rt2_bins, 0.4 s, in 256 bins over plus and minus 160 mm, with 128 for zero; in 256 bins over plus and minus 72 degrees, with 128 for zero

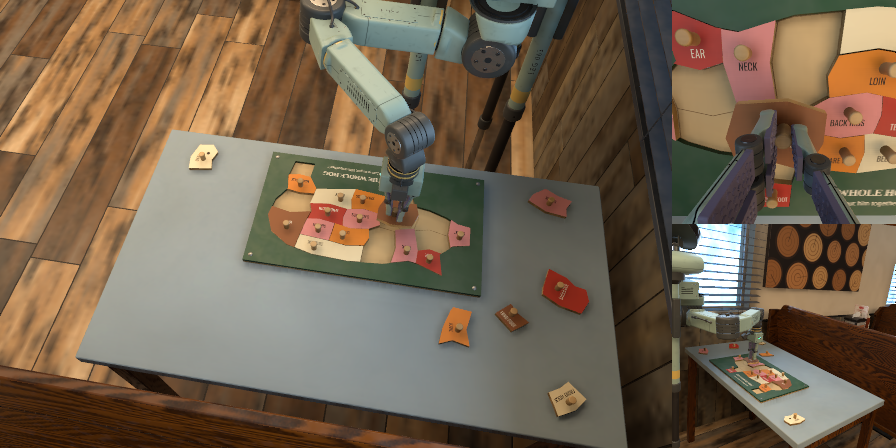R 533 -149 85, 0 0 -100, -1 -100 0, 12. Base. Camera 1175 -182 1069, -51 -8 -86, -16 99 0

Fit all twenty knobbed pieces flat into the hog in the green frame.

0 117 132 114 129 128 142 239 128 128 128
